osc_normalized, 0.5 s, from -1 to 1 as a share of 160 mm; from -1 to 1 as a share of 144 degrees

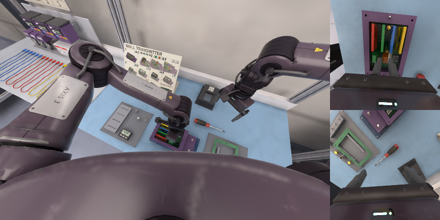R 385 -289 233, 0 0 -100, 87 50 0, 110. L 305 -49 81, 1 2 -100, 91 -41 0, 19. Base. Head 0 60. Camera 122 -3 692, 49 0 -87, 0 -100 0

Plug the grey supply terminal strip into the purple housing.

[-0.002, -0.001, 0.001, 0.000, 0.000, 0.000, -1.00, 0.136, 0.178, 0.345, 0.000, 0.000, 0.062, 0.57, 0.000, 0.000, 0.000, 0.000, 0.000]
